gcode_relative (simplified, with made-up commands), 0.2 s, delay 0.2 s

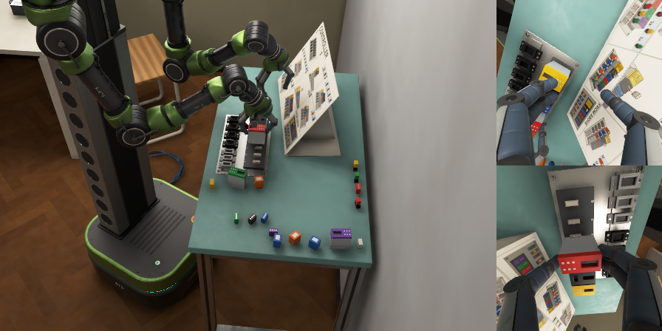R 436 160 105, -9 12 -99, -88 -47 2, 49, tips 0 -32 145, 12 34 146, -12 34 146. L 402 325 153, 0 0 -100, 59 81 0, 63, tips 0 41 145, 12 -40 146, -12 -40 146. Base. Camera 1104 -943 1303, -37 58 -73, 84 54 1

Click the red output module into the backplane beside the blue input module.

T1 G91 G1 X0.1 Y0.3 Z-8.7 A0.0 B0.0 C0.0 S34.7
T2 G91 G1 X0.0 Y0.0 Z0.0 A0.0 B0.0 C0.0 S63.4
